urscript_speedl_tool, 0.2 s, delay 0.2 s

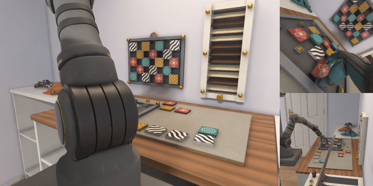R -156 226 750, 1 100 1, 55 -1 83, 53, tips 12 6 104, 17 72 105, 3 72 106. Base. Camera 270, 0 21 98, 100 1 0

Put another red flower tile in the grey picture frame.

speedl(in_tool([-0.121, 0.068, -0.075, 0.00, 0.00, 0.00]), a=5)
rq_move(67)
set_thumb([0.000, -0.011, 0.000])
set_index([0.000, 0.015, 0.000])
set_middle([0.000, 0.014, 0.000])
set_base([0.000, 0.000, 0.00])
